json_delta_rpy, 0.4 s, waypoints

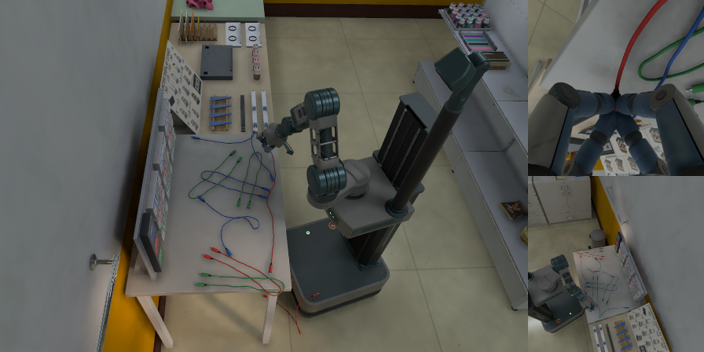R 291 -370 861, 23 -51 -83, 89 -24 39, 4, tips 0 -15 155, 14 0 155, 0 8 152, -8 0 152. Base. Camera 750 764 2189, -23 -57 -79, -94 33 4

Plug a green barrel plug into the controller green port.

{"arm": {"position": {"x": 0.7, "y": -27.9, "z": -28.4}, "rotation": {"roll": -1.0, "pitch": -0.4, "yaw": -0.5}, "grip": 0.00, "thumb": {"thumb_x": 0.0, "thumb_y": 23.0, "thumb_z": -15.7}, "index": {"index_x": -34.9, "index_y": 0.0, "index_z": -28.9}, "middle": {"middle_x": 0.0, "middle_y": -29.5, "middle_z": -23.7}, "ring": {"ring_x": 29.4, "ring_y": 0.0, "ring_z": -23.7}}}
